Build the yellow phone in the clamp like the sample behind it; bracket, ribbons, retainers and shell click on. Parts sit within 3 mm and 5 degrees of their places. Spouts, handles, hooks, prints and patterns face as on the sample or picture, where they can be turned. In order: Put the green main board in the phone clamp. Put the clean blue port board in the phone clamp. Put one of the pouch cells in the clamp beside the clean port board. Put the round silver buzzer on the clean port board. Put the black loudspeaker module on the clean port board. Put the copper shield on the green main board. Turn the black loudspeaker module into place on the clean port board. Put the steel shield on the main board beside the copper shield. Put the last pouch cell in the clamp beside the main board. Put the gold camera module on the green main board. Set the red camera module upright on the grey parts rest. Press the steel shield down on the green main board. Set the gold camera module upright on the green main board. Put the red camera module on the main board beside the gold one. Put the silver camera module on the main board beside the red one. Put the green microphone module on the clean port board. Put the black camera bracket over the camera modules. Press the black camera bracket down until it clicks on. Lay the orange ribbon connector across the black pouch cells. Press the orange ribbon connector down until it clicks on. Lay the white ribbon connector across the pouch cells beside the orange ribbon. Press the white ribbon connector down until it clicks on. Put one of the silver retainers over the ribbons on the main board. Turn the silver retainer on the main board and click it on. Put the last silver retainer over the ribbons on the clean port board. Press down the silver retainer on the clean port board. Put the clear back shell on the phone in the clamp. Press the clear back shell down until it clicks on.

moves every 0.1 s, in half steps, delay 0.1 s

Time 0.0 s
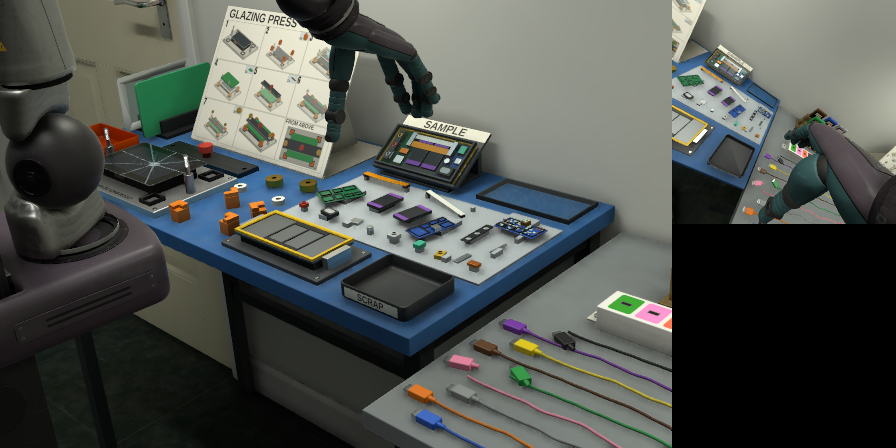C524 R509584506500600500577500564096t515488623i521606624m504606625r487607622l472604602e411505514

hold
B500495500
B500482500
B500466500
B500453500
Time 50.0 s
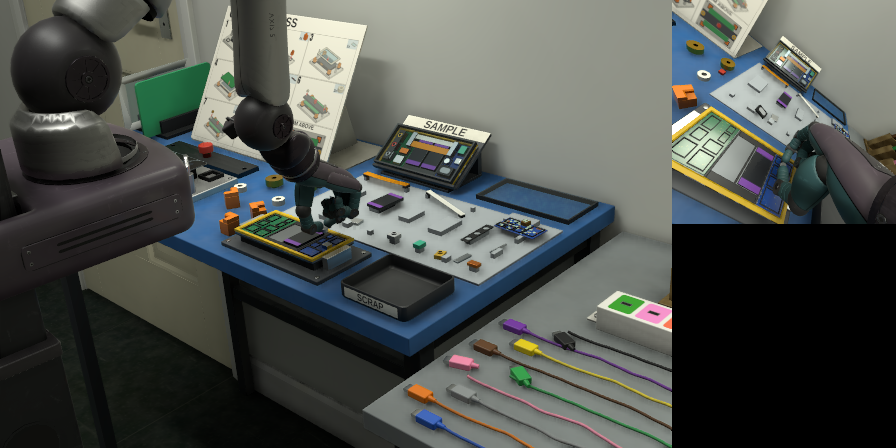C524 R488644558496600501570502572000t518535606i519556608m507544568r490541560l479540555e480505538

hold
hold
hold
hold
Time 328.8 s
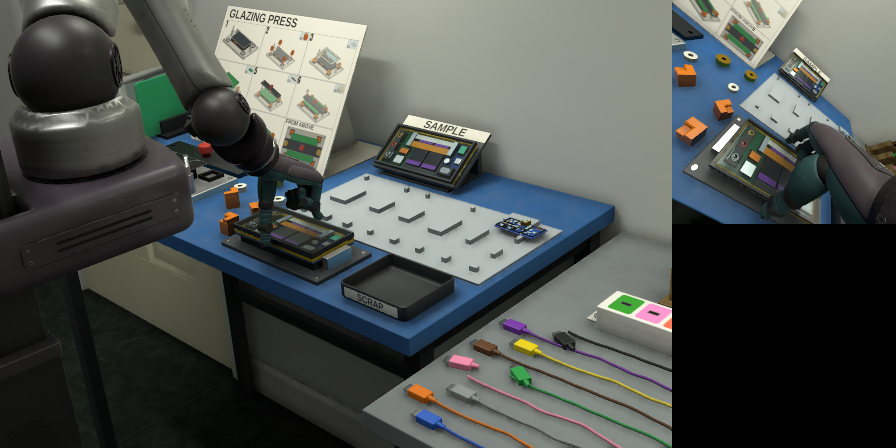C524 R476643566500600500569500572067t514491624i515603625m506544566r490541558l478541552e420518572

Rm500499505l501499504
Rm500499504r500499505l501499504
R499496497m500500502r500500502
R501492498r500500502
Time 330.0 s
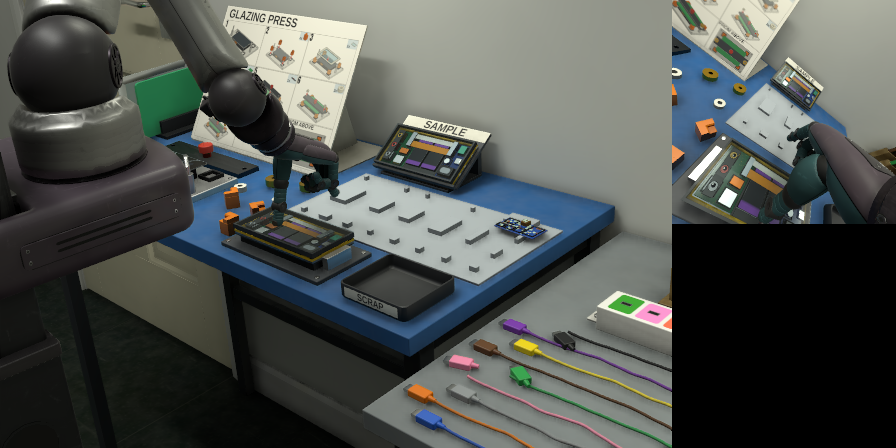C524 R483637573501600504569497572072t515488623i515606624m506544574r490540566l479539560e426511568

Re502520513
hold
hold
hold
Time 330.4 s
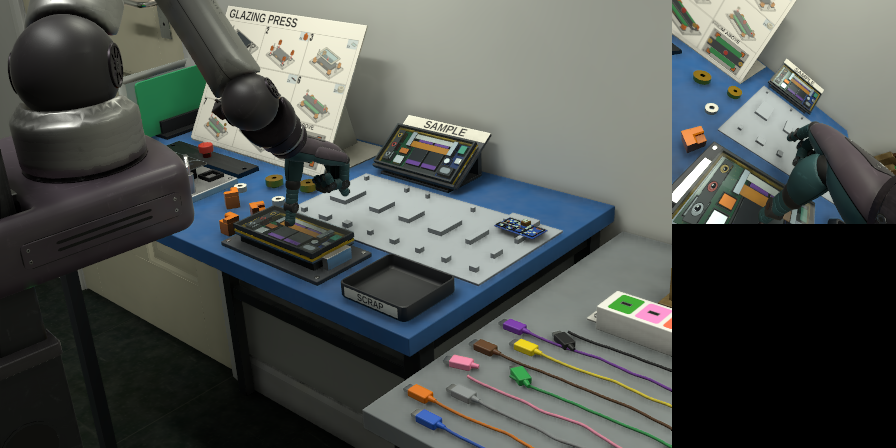C524 R485640576501600506569495572072t515488623i515606624m506544574r490540566l479539560e427515570

hold
R501502498
R501506496
R499508496
R499510497
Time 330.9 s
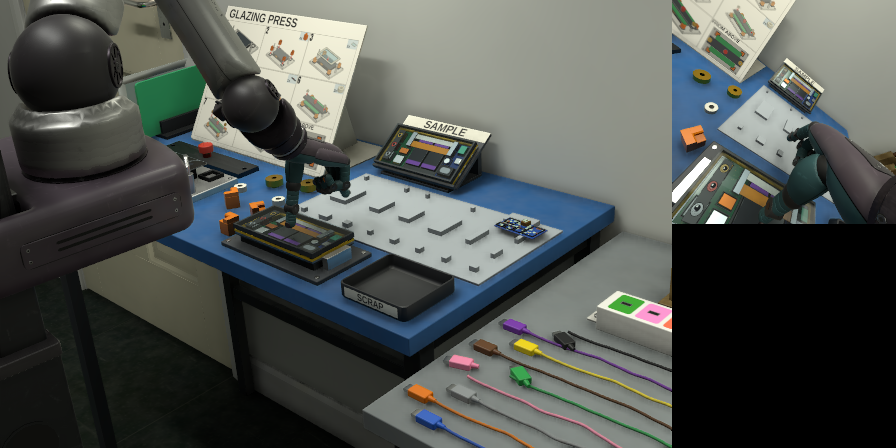C524 R486640576501600506569495572072t515488623i515606624m506544574r490540566l479539560e427515570

R497512497
R497514497
R496516494
R496520494
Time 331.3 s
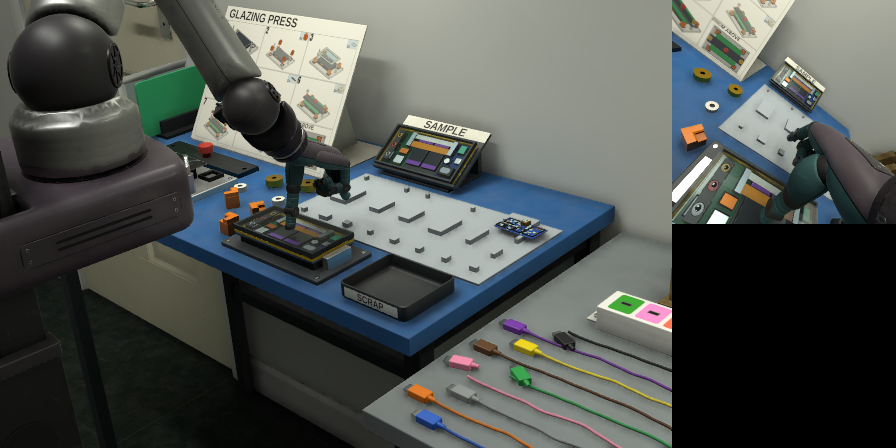C524 R485641576501600505569496572073t514487623i515606624m506544574r490540566l479539560e428516571

R496522494t502502501
R494526494
R493530491
R493532491
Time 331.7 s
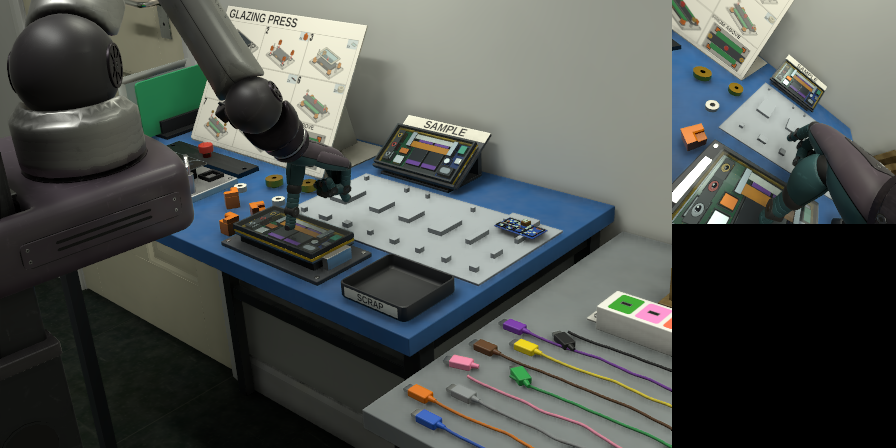C524 R486642576499600504570498572074t514486622i515606624m506544574r490540566l479539560e429516570

R491534490506500496500t503504501
R489538490
R499498497500500500500t503505502
R499498497t503506502
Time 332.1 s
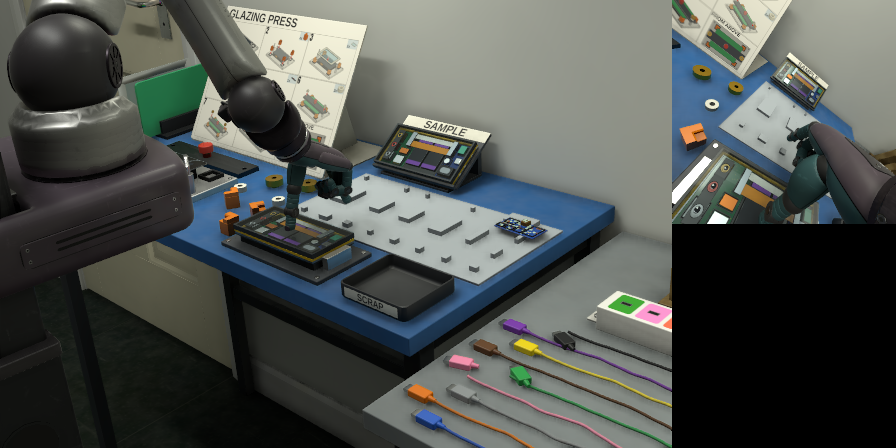C524 R486642576498600503570500572075t514485622i515606624m506544574r490540566l479539560e430515570

Rt503505502
hold
hold
hold
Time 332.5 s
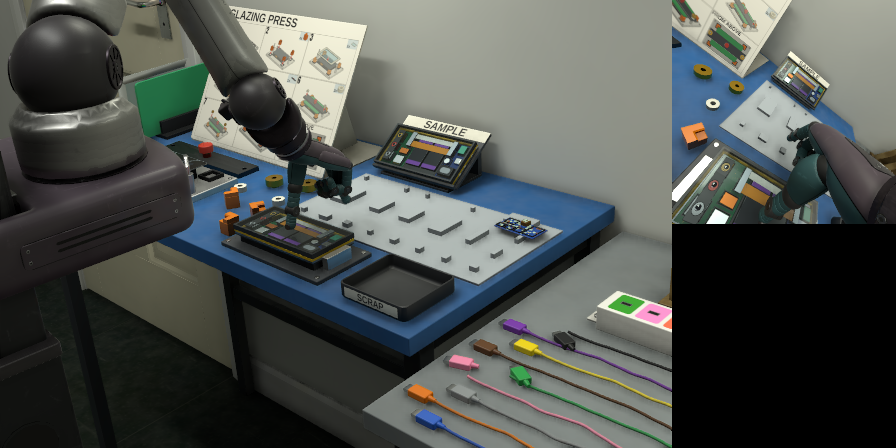C524 R486642576497600502570500572072t515488623i515606624m506544574r490540566l479539560e431514569

R501492498
R501482498
R501482498
Rt500499500
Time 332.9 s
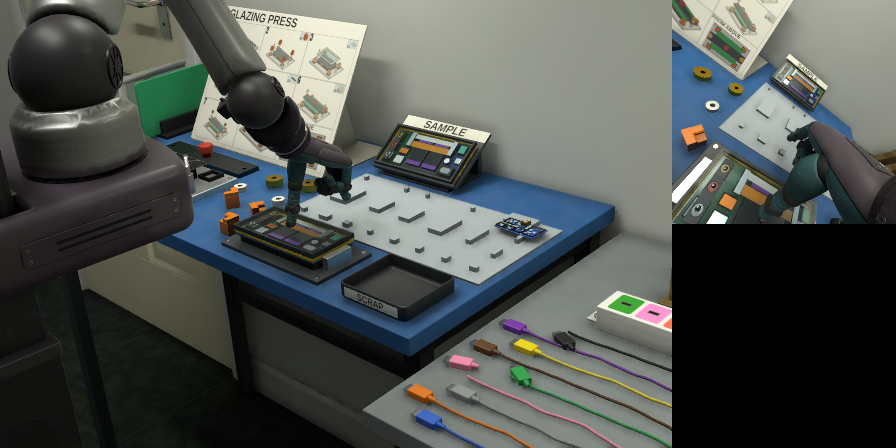C524 R486640576498600503570499572069t517491624i515606624m506544574r490540566l479539560e430513569

Rt498497499
hold
hold
hold
R499488497t500501500i500498500
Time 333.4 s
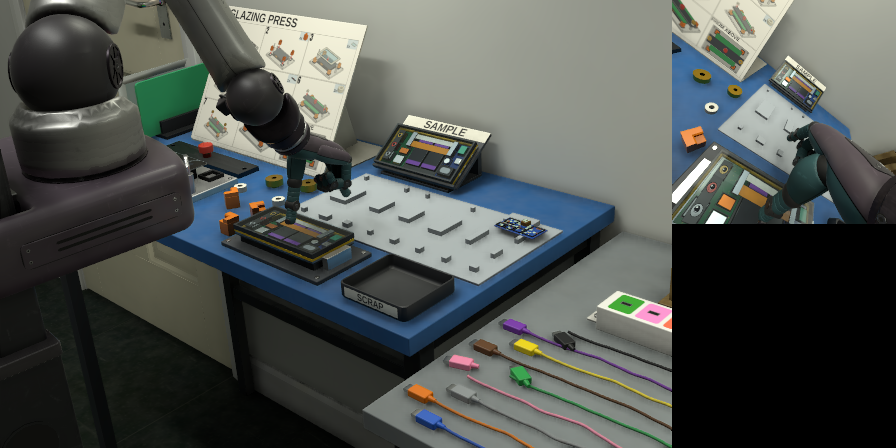C524 R486639576499600503570499572072t515488623i515606624m506544574r490540566l479539560e430512568

R500474494500498500500
R505452487501494498500i500499500e501454468
R512436477501490498500e513436452
R526424456499478497500e538426435
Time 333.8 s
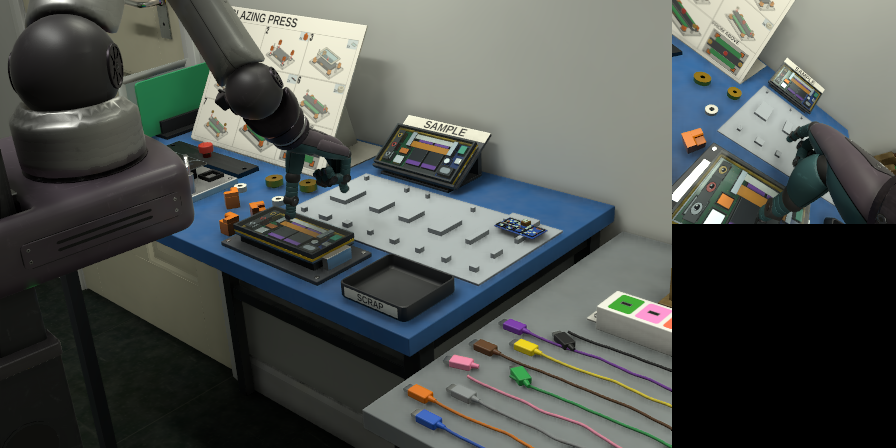C524 R486636576499600503569499572069t515490623i515604624m506544574r490540566l479539560e430509566

R540420436498468499500e562422422
R551432416498458499500e581438427
R554450407496454499500e587462442
R549472411496456499500e583488464
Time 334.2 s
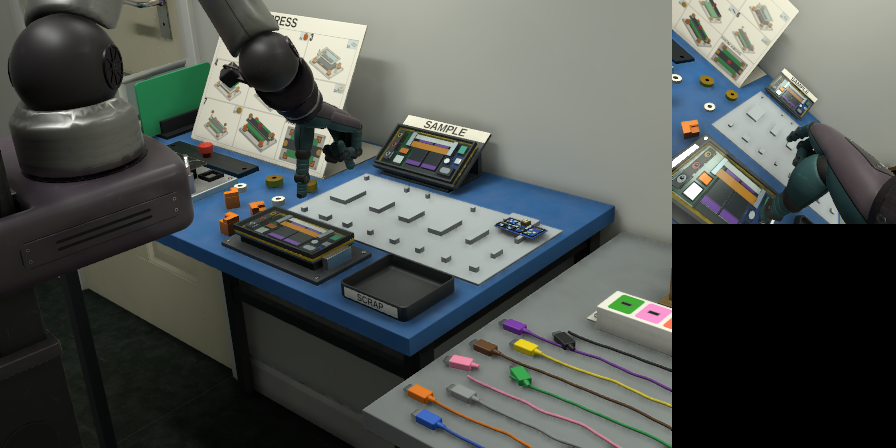C524 R491624568500600502557498582070t515489623i515604624m506544574r490540566l479539560e438497555

R542488424498462499500
R531502441498470499500
R522512457498480499500
R511512474500488500500
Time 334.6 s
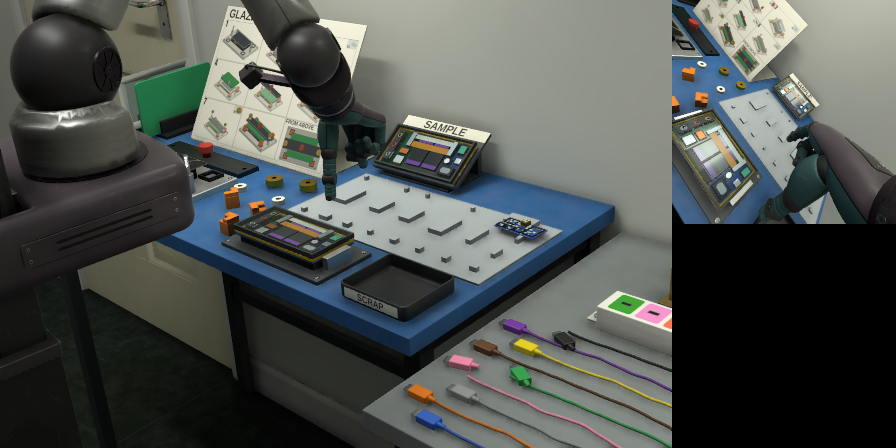C524 R499621555500600501538499593070t515489623i515604624m506544574r490540566l479539560e450496550

hold
hold
hold
hold
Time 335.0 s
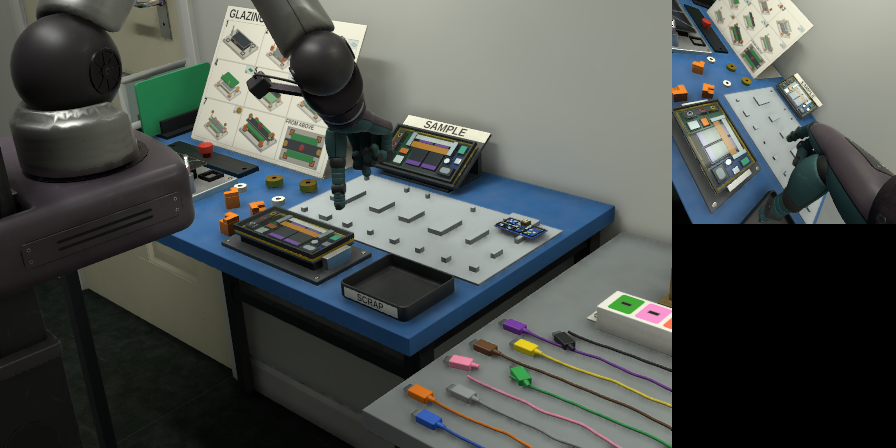C524 R500623552500600501533499595070t515489623i515604624m506544574r490540566l479539560e455498551

hold
hold
hold
hold
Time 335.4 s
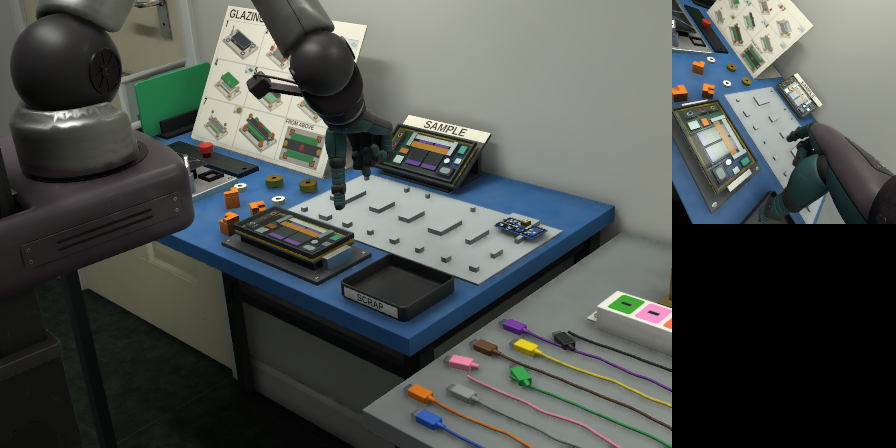C524 R500623552500600501533499595070t515489623i515604624m506544574r490540566l479539560e455498551

hold
hold
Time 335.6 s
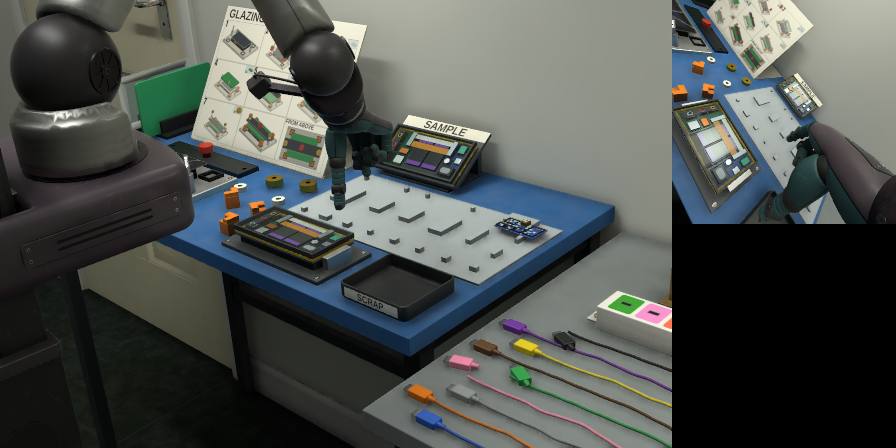C524 R500623552500600501533499595070t515489623i515604624m506544574r490540566l479539560e455498551

hold
hold
hold
hold
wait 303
done
